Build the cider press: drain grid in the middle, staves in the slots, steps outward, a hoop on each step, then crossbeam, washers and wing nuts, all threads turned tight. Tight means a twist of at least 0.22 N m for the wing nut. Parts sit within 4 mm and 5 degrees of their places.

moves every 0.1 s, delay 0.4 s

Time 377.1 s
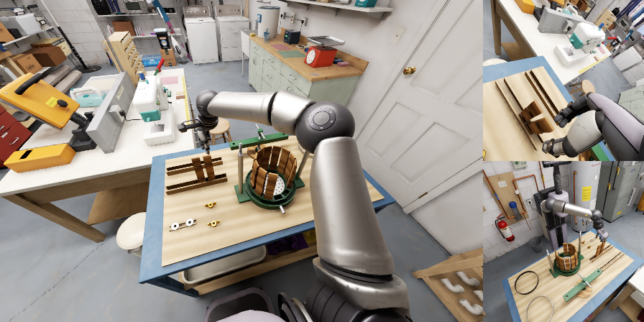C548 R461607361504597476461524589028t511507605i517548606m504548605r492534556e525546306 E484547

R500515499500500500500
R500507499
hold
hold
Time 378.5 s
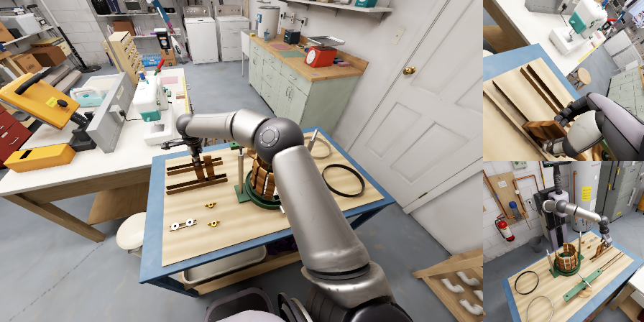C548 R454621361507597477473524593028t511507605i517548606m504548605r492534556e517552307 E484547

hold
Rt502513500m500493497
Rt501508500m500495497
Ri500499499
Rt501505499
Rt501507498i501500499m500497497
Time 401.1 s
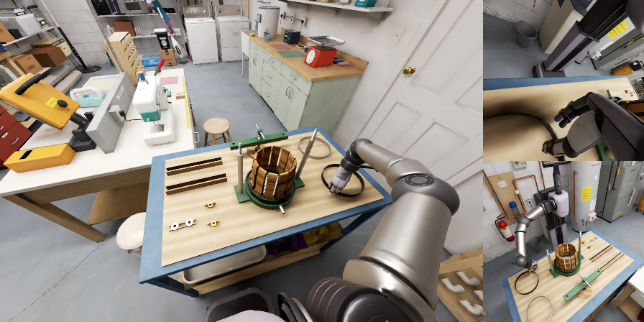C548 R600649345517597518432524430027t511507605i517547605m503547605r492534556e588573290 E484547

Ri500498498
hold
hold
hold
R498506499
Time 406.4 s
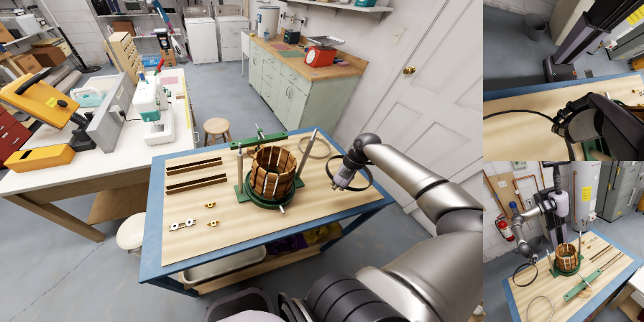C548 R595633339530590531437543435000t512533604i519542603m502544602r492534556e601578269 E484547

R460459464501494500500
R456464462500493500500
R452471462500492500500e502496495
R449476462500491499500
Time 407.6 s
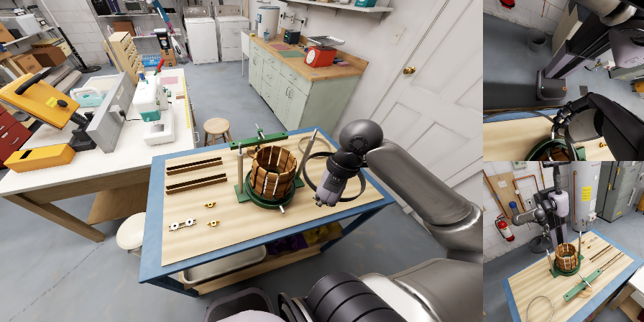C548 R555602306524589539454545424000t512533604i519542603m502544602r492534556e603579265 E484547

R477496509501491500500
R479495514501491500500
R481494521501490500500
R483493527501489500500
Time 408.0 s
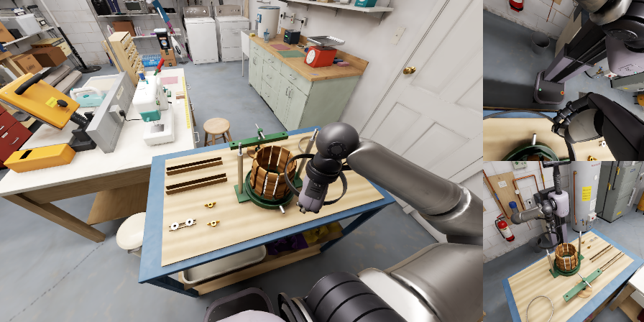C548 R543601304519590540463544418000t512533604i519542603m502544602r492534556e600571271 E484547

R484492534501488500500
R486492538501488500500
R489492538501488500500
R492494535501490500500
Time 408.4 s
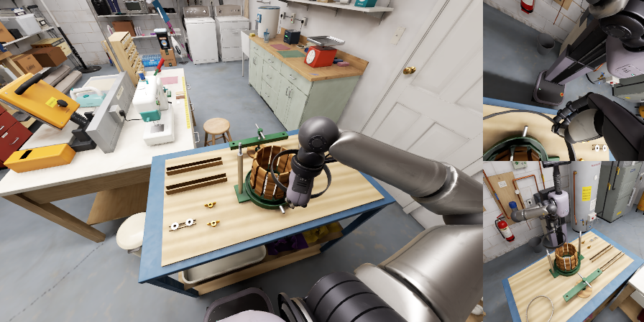C548 R537600309514590542473544415000t512533604i519542603m502544602r492534556e596563278 E484547

R495495528502492500500
R497498522502494500500
R498503514502495500500
R499509508
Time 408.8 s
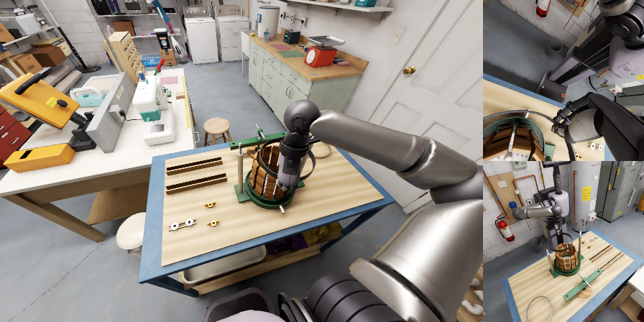C548 R532597322508590543485544411000t512533604i519542603m502544602r492534556e589556285 E484547

R499514503
R499516501
R499512499
R499506499
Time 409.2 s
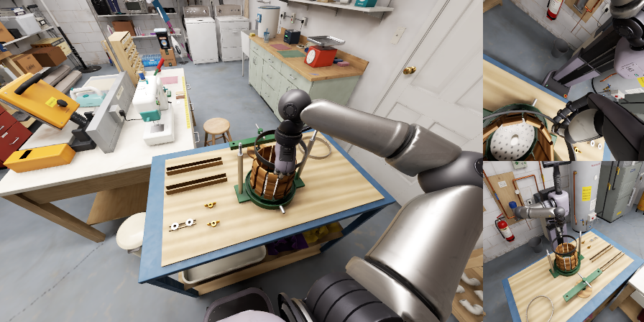C548 R531598330504590544492545411000t512533604i519542603m502544602r492534556e586554288 E484547

hold
hold
hold
hold
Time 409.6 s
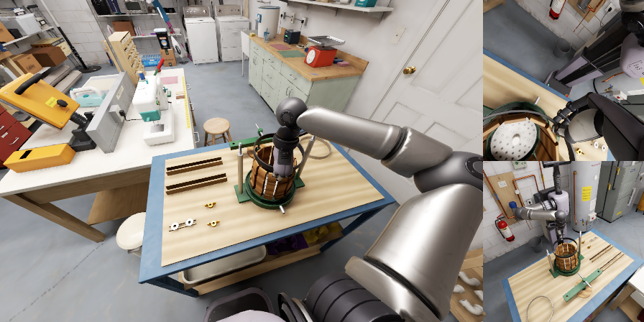C548 R531603331504589545492545411000t512533604i519542603m502544602r492534556e586556288 E484547

hold
R499498498
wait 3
R499499499501499499500
R499499499500498499500
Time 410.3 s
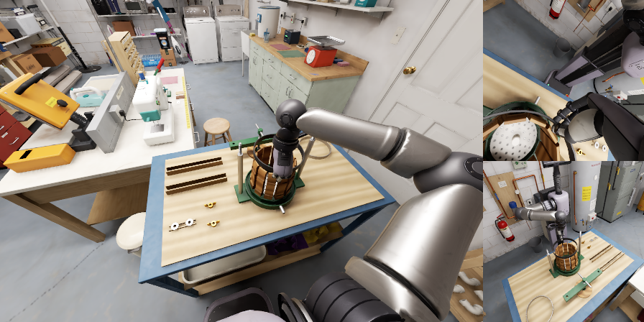C548 R531603331504589545492545411000t512533604i519542603m502544602r492534556e586556288 E484547

R500500499499497499500
R500500498499496498500
R500501498499496498500
R500501498500496498500
R500500499500497498500
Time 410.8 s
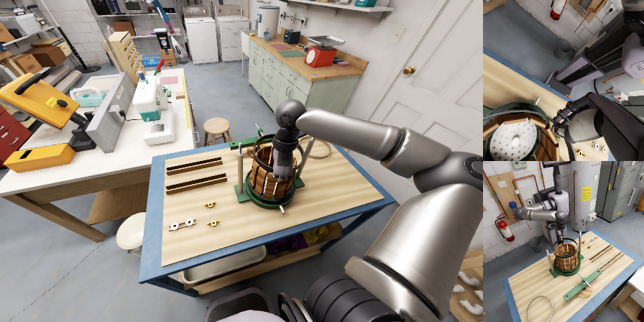C548 R531603331504590544494544410000t512533604i519542603m502544602r492534556e586555289 E484547

R500500499500498499500
R499499499500499499500
hold
hold
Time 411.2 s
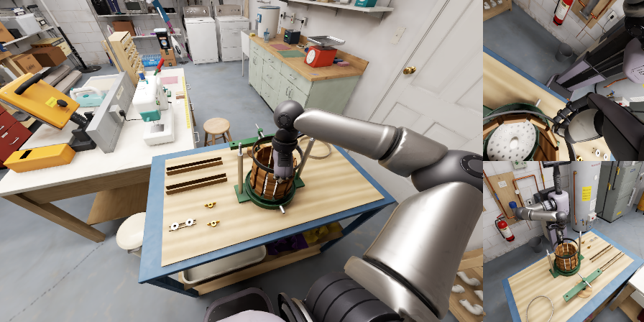C548 R532604330504590543500543410000t512533604i519542603m502544602r492534556e585555289 E484547

R499504499
R499509498
R499515498500500500500
R499517499
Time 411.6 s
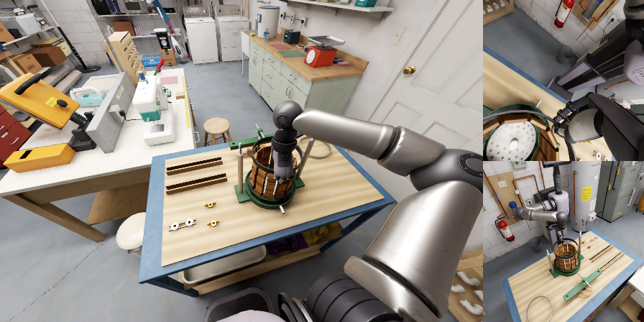C548 R532604330504591542501542409000t512533604i519542603m502544602r492534556e585555290 E484547

R499518500499500500500
R499518500499500500500
R499516500499500500500
R499513500
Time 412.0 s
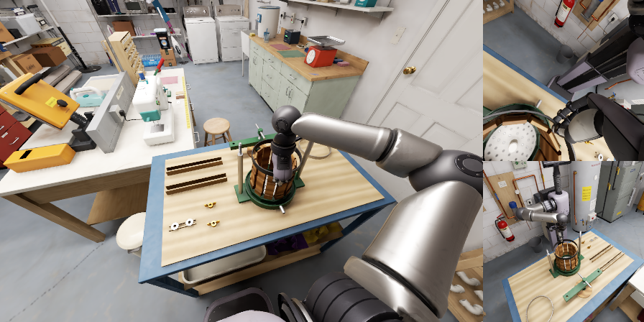C548 R532610330504591541501541409000t512533604i519542603m502544602r492534556e585556290 E484547

R499508500500500500500
hold
hold
hold
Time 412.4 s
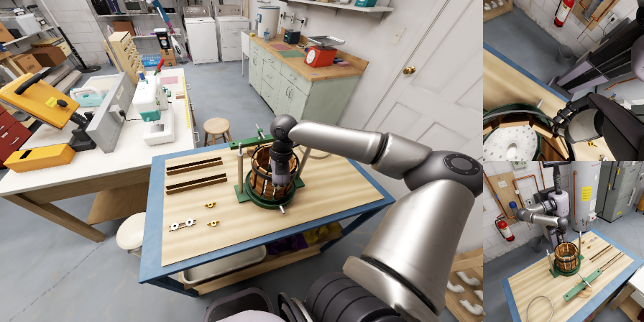C548 R532615331504592540501540408000t512533604i519542603m502544602r492534556e584558291 E484547

R499500499
R500501500502500500500
R500503500
R499503500
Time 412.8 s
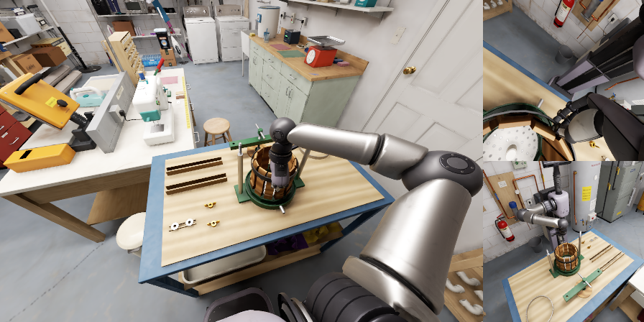C548 R531616331504592539501539408000t512533604i519542603m502544602r492534556e584558292 E484547

R499504499
R499504498
R499504498502500500500
R499504497503500500500
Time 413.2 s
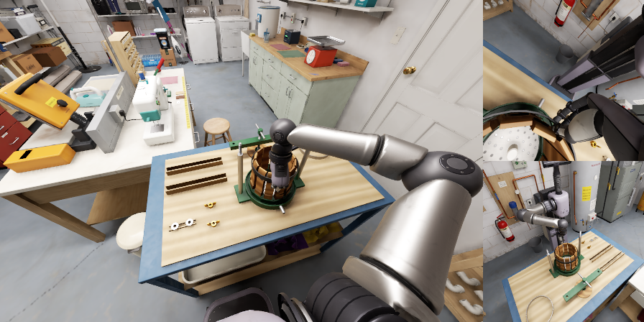C548 R532618331504592540501540408000t512533604i519542603m502544602r492534556e584558292 E484547

R499504498
R499504498503500500500
hold
hold
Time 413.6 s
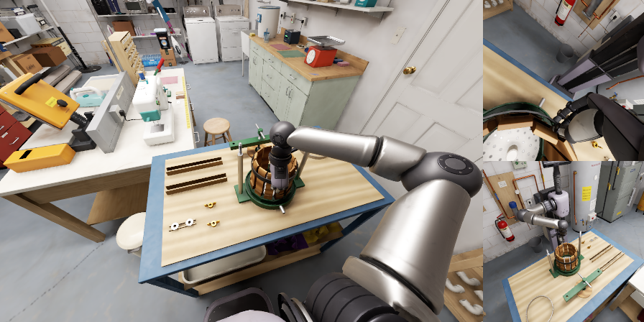C548 R532619331504591541501541409000t512533604i519542603m502544602r492534556e585559291 E484547

hold
hold
Rt501492499i501507500m499508500
Rt502488499i500507501
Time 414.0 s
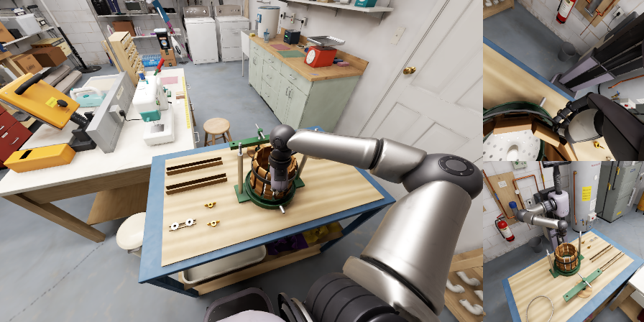C548 R532621331504590543500543410000t512533604i519542603m502544602r492534556e585559291 E484547

Rt503489498i499507500m500507499
R499500500500500500500t501484499i498507500m500508500
R499500500t499495500i499507499m499510501
Rt497502502i500507499m498511502
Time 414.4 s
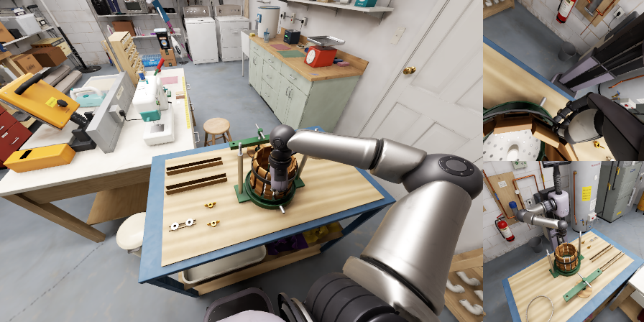C548 R532621331504590543500543410005t513530603i520547603m502548602r492534556e585559291 E484547

Rt496508503i503510501m498510502
Rt497507502i503509502
Rt500504501
Ri502503501
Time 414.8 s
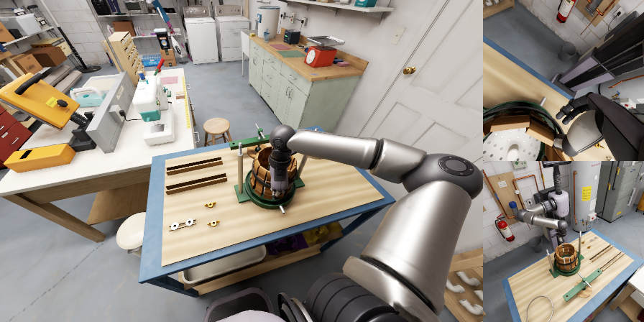C548 R532621331504590543500543410025t513520603i518555603m501559603r492534556e585559291 E484547

hold
hold
hold
R500489497
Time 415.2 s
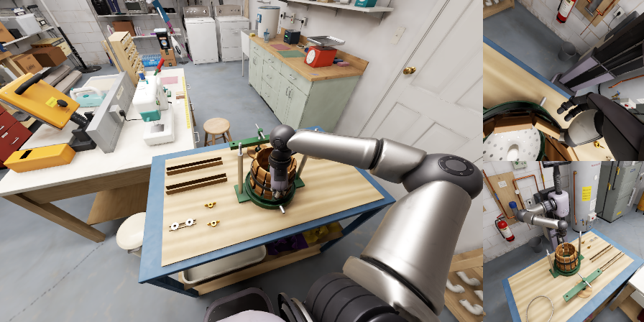C548 R532621331504590543500543410025t511526605i521564605m500565604r492534556e585559291 E484547

R500478495
R499470494e504496495
R499471494
R499480496
hold
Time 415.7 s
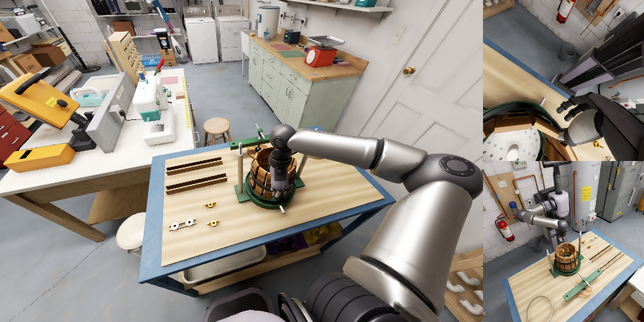C548 R532618330504590543500543410025t512526605i522564605m500565604r492534556e586559290 E484547

R499497499i499500500m501500500
Ri497501500m502501501
Rm503501501
Ri497501500
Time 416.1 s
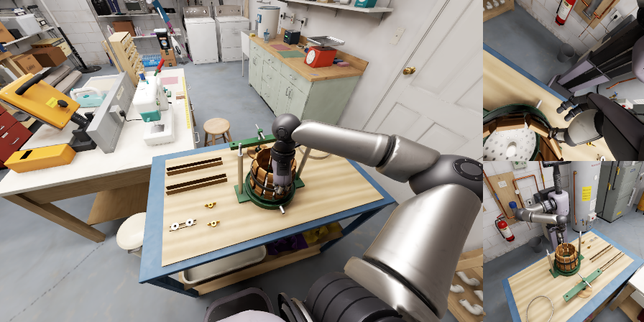C548 R532611329504590543501543410025t512526605i522564605m500565604r492534556e586558289 E484547

R499499499t500496501i498504501m501496499
Rt500485501i497510501m501486491
Rt501473500i496518500m502474476
Rt501469498i496518499m502475463
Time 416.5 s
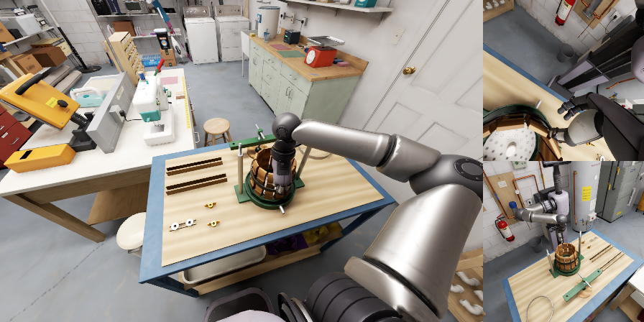C548 R532611329504590543500543410026t512526605i519565605m503566605r492534556e586558289 E484547

Rt501476497i497513499m502485467
Rt500486497i498508498m501495483
Rm500498494
Rm500500497
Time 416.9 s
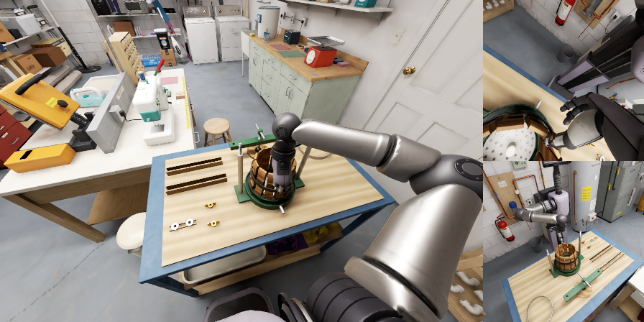C548 R532611329504590543500543410045t512504606i515581606m504541583r492534556e586558289 E484547

hold
R498499497
R495494485
R492489470
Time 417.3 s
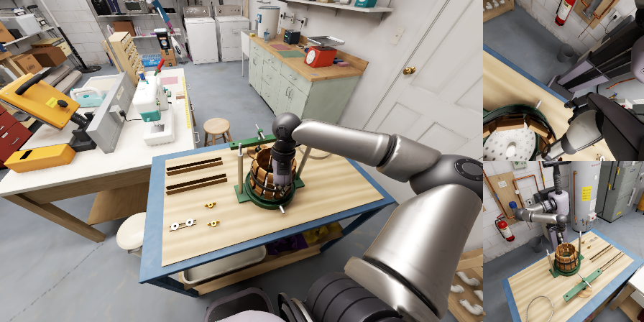C548 R532611329504590543500543410060t513490603i513589604m505536563r492534556e586558289 E484547

R489485461
R490486460
R493490473
R496495486
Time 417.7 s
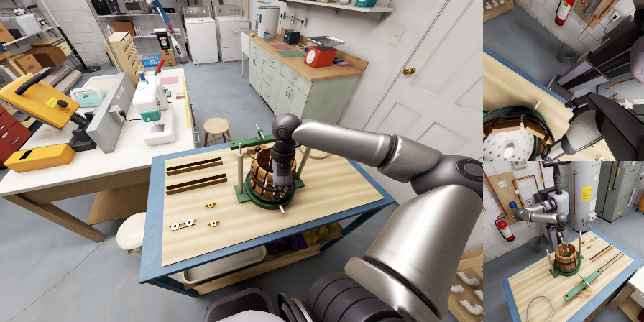C548 R531609325504590543500543410060t513490603i513589604m505537562r492534556e587558288 E484547

hold
hold
R499500500
hold
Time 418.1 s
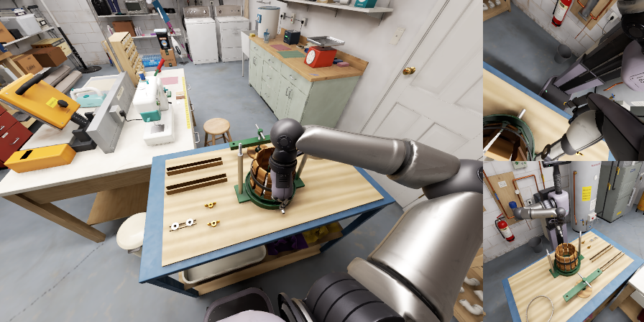C548 R528605314504590543500543410060t513490603i513589604m505537562r492534556e589557286 E484547

hold
R499500500
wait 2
R499500500 B501497500
B502487500
B504472500
B506458501
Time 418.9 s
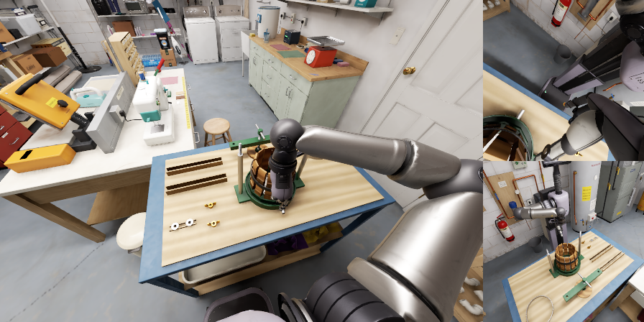C548 R528606314504590543500543410060t513490603i513589604m505537562r492534556e589557286 E484547

B509447501
B510440501
B510437501
B510438501
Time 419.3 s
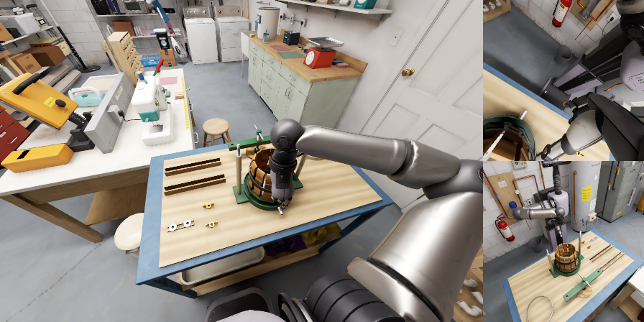C547 R529605315504590543501543410060t513490603i513589604m505537562r492534556e594557288 E484547

B509444501
B508453500
B505466500
R496499498500500499500 B503480500
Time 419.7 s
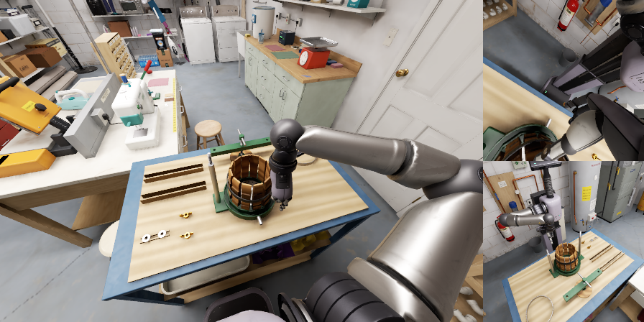C548 R528606315504590543500543410060t513490603i513589604m505537562r492534556e592557287 E484547

hold
R496498497
hold
hold
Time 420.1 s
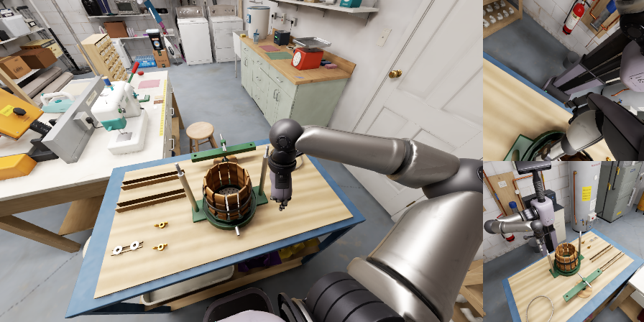C548 R527606314503590543500543410060t513490603i513589604m505537562r492534556e588557286 E484547

hold
hold
hold
hold
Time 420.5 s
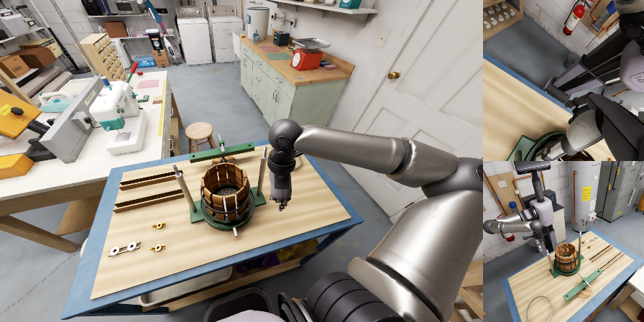C548 R528606315504590543501543410060t513490603i513589604m505537562r492534556e590557286 E484547

hold
hold
R495497501499506498500t500507501i500497501
R490494504497513496500t500515501i500489501
